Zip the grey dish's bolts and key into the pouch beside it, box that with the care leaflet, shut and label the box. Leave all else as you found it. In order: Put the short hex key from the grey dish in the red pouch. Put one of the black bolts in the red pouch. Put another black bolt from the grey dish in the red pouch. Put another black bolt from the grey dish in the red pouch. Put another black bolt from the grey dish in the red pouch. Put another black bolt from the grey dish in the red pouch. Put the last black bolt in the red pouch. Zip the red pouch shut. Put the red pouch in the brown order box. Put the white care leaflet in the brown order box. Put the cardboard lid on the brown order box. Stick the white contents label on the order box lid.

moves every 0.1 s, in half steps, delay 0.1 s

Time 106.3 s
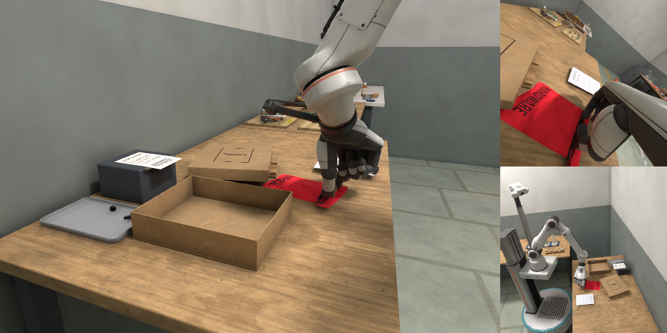C519 R549570412505600507558491581003t524549654i525585657m509562605r486557594l470555584e579420353

R500450496496496500500
R487436496492492498500
R468436493487486496500
R452450490479478492500
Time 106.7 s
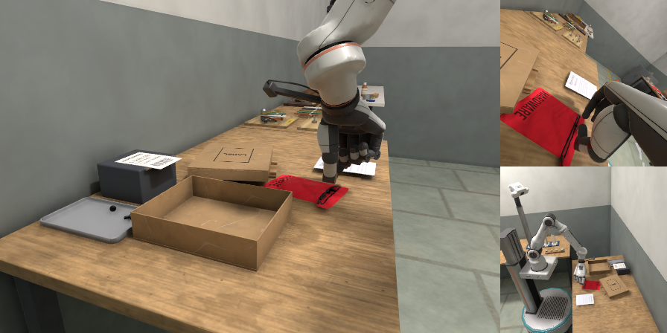C519 R547559410506600503555494584005t524548654i525585657m509562606r486557594l470555584e587414349

R443462490476472491500
R444470491475472492500
R447474490474472494500
R449478491476472495500
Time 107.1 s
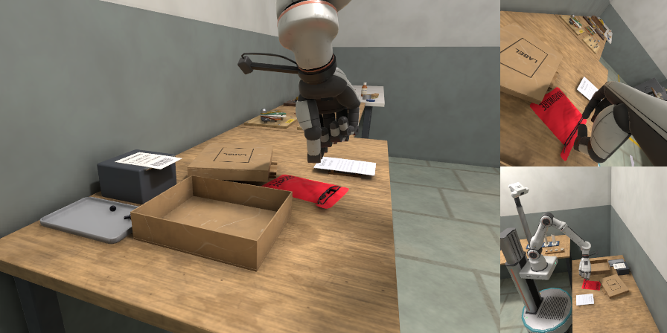C519 R535551407513598487537507593005t524548654i525585657m509562606r486557594l470555584e587414349

R451482492478470496500
R452484490477470498500
R452486490477470498500
R453488491479470499500
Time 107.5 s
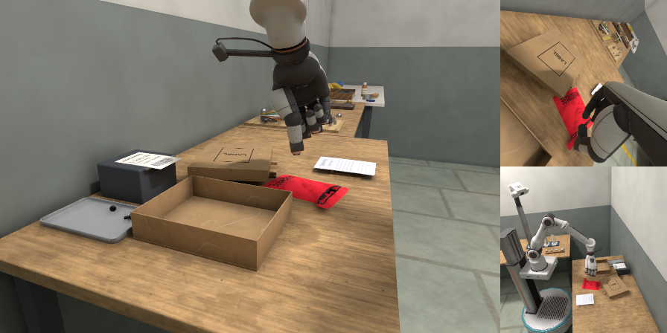C519 R524547404521594474516523596005t524548654i525585657m509562606r486557594l470555584e584416351

R456492490479468499500
R456492490479468501500
R456494490481468502500
R456494490481468502500
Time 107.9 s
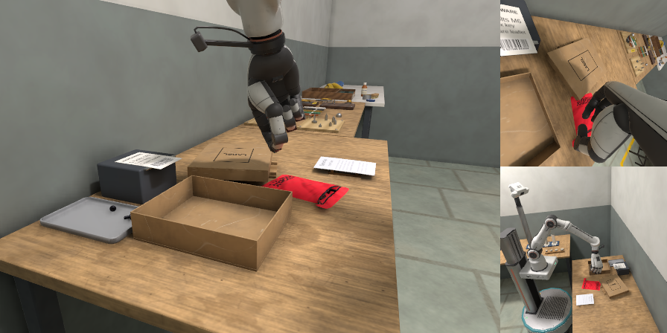C519 R513545402530589465493538592005t524548654i525585657m509562606r486557594l470555584e580420354

R459496489480468504500
R460496490482468505500
R460496490484468506500
R460500487484468506500
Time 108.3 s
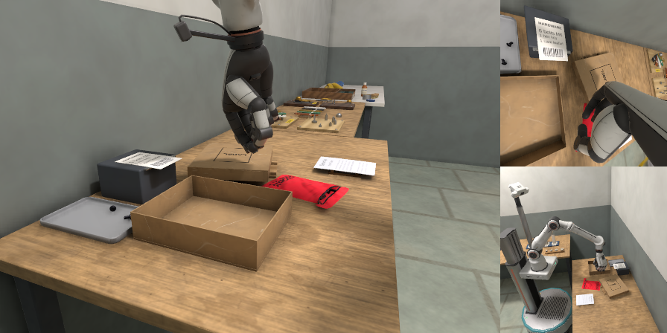C519 R504544399539584462470550581005t524548654i525585657m509562606r486557594l470555584e575425356

R461500488485468508500
R461500488485468508500
R463500489488466507500
R463502489487466509500
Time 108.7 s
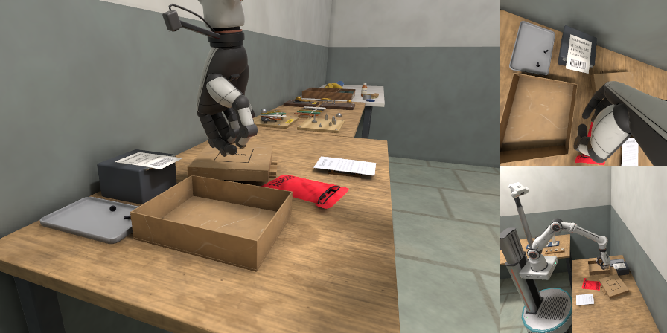C519 R495544397545582464448557564005t524548654i525585657m509562606r486557594l470555584e571430358

R463502489487468509500
R463504489489468510500
R464504487490466511500
R466504488489466513500
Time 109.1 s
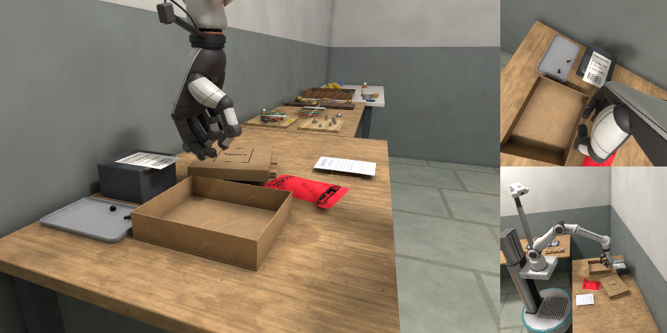C519 R486544394549582469430558542005t524548654i525585657m509562606r486557594l470555584e566435360

R466506488489466513500
R466506488491466514500
R468506487491468514500
R468506489493468514500
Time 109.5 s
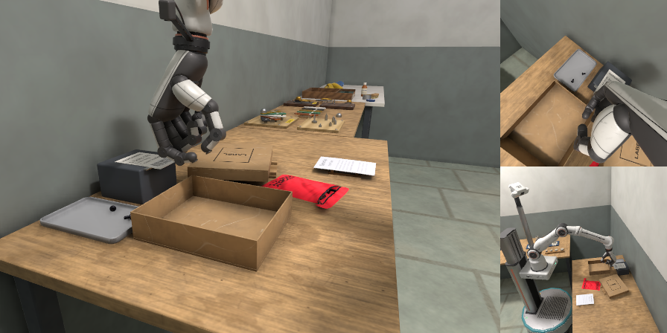C519 R478546392549584477417553517005t524548654i525585657m509562606r486557594l470555584e562441362

R468508489493468514500
R467508486492466516500
R468510487494468517500
R470510488494468517500
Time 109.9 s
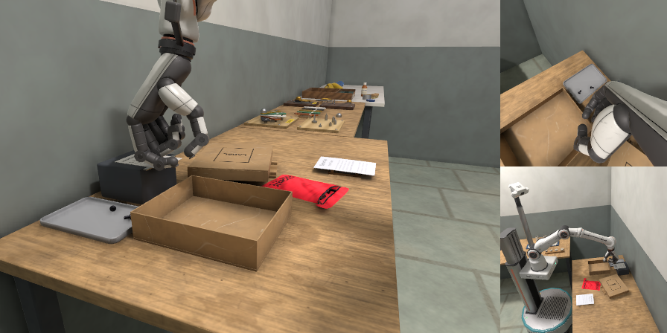C519 R470548390544588485410544492005t524548654i525585657m509562606r486557594l470555584e559447363

R470510488494468517500
R470512488496468518500
R470514488496468518500
R470514488498470519500
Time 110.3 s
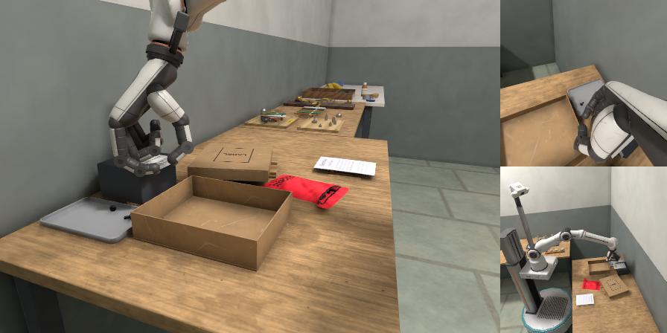C519 R462551387536593492411531467005t524548654i525585657m509562606r486557594l470555584e556453364

R470516488497470521500
R470516488497470521500
R469518490497470521500
R469520490498470523500
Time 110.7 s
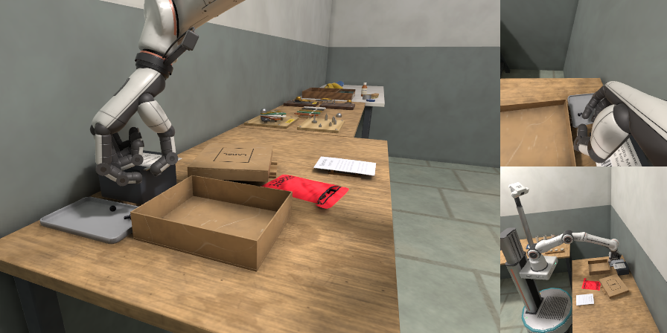C519 R454555385523597498418518446005t524548654i525585657m509562606r486557594l470555584e553461365

R471524491498470523500
R474524490500472522500
R477524491499476520500
R483516494498482517500
